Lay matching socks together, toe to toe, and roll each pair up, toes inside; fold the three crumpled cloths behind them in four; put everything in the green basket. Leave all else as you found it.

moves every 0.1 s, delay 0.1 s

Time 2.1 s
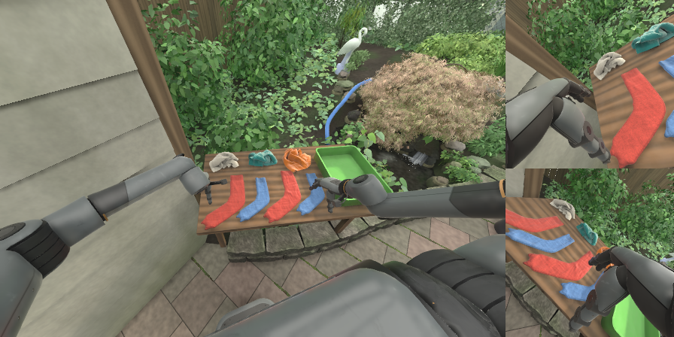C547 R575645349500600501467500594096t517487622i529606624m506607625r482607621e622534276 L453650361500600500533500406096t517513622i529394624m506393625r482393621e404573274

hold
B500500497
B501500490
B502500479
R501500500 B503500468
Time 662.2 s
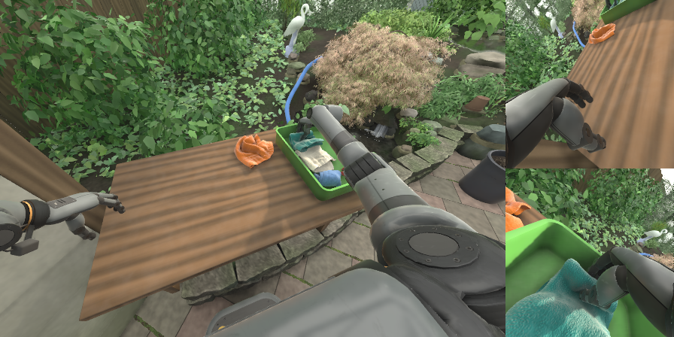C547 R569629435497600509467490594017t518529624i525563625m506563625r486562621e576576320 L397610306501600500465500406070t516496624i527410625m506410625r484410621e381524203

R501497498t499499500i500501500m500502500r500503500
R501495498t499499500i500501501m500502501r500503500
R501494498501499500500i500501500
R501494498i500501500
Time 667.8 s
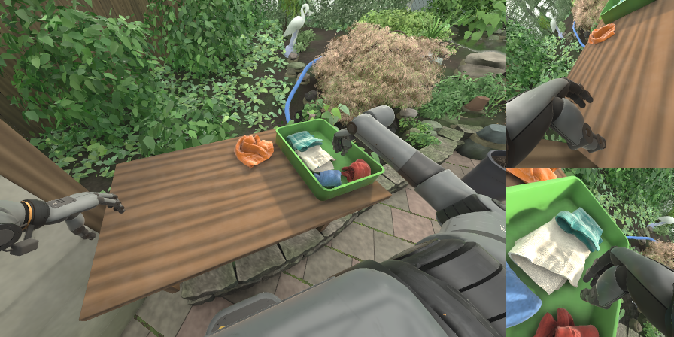C547 R603621394520598492468514594012t517532624i525561624m506561624r486562621e614574287 L397610306501600500465500406070t516496624i527410625m506410625r484410621e381524203

R499512499
R499512500
R499511500
R499510500
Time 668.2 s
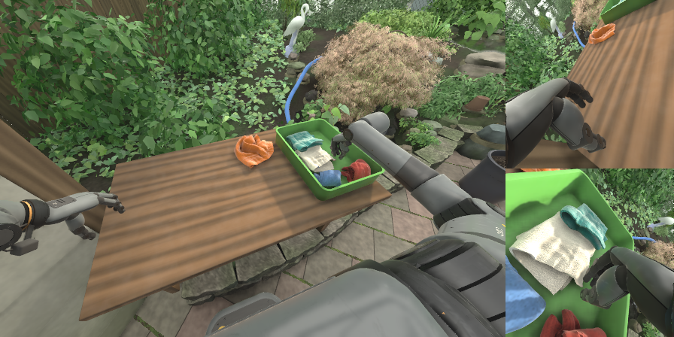C547 R602626394521598493468514594012t517532624i525561624m506561624r486562621e613576287 L397610306501600500465500406070t516496624i527410625m506410625r484410621e381524203

R500509499
R500508499
R500508499
R500507499
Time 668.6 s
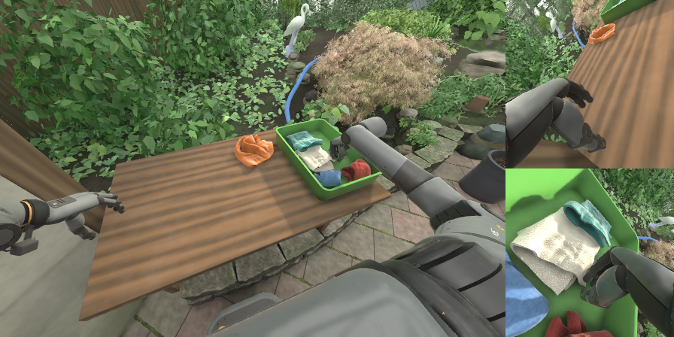C547 R602630393521598493468514594012t517532624i525561624m506561624r486562621e612578286 L397610306501600500465500406070t516496624i527410625m506410625r484410621e381524203

R500506499
R500504499
R500502499
hold
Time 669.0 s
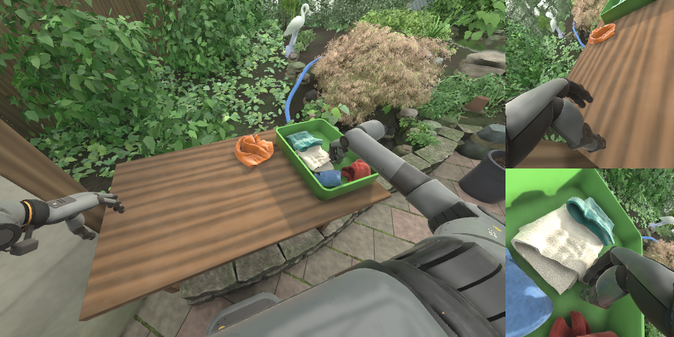C547 R602633393521598493468514594012t517532624i525561624m506561624r486562621e612579286 L397610306501600500465500406070t516496624i527410625m506410625r484410621e381524203

hold
R500501501t500501500i500499500m500499500r500498500
R500502501t500505499i500498500r501494500
R499503501t500502500i500499500m500498500r500498500
R499503500t500504499i500499500r500495500
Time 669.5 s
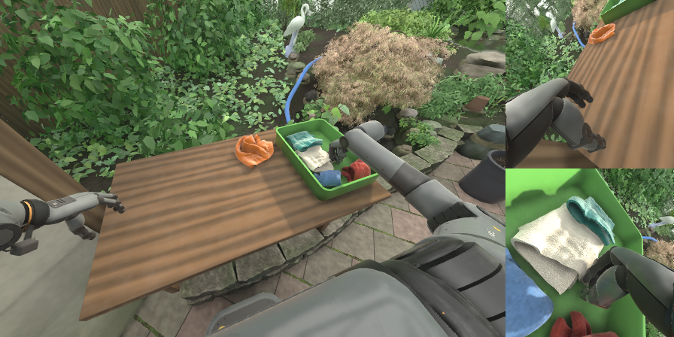C547 R602633393521598493468514594010t517533623i525560624m506560625r486560621e612579286 L397610306501600500465500406070t516496624i527410625m506410625r484410621e381524203

R500503500t501511497i500495499m500496499
R500504500t500501500i500501500m500499500r500498500
Rt501508498i500496499m500497499r500498500
Rt499495502i500502501m500500501r500502500
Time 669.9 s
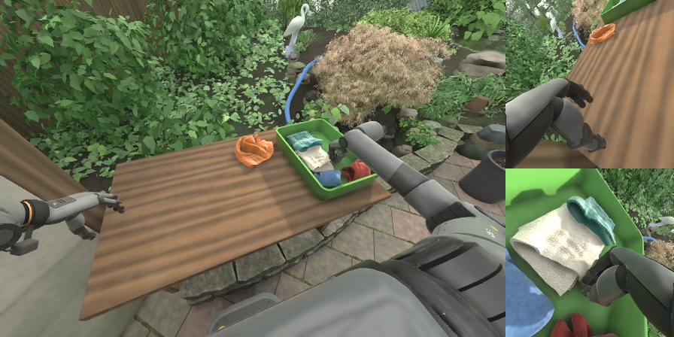C547 R602634394521598493468514594000t518541622i524556623m506557624r487555621e611579287 L397610306501600500465500406070t516496624i527410625m506410625r484410621e381524203

Rt500503499i500499500m500499499r500498500
Rt499495502i500503502m500501501r500503500
hold
R501502498i500504502m500501501
R501503497
R501503497i500504501
